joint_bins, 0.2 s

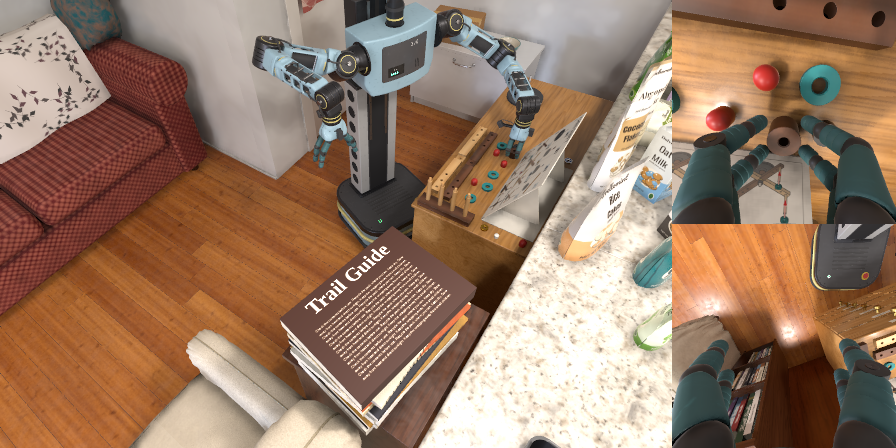R joints 35 119 -29 122 115 -84 -75, 322 -427 991, 0 0 -100, 0 100 0, 112, tips 19 -66 131, 19 66 131, -19 66 131, -19 -66 131. L joints 29 52 -41 95 57 -87 -31, 457 315 713, 0 -1 -100, -51 86 0, 34, tips 19 25 131, 19 -25 131, -19 -25 131, -19 25 131. Torso joints 627. Base. Camera 1314 -928 1972, -58 27 -77, 51 86 -8

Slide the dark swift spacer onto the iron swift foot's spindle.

128 128 128 128 128 128 128 255 128 128 128 128 128 128 128 128 128 128 128 128 128 128 128 128 128 128 128 76 128 128 128 128 128 128 128 128 128 128 128 128 128 128 128 128
